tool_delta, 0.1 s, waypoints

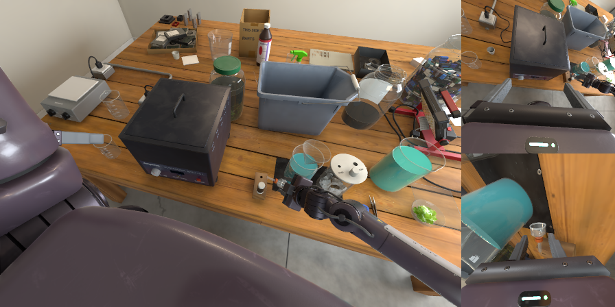R 207 670 319, -18 75 64, -40 54 -74, 42. L -324 310 258, 40 73 55, 92 -29 -28, 110. Base. Camera 728, 0 82 57, 100 0 0

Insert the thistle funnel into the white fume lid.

R501499507500500500500 L500499500500500500500 B500500500
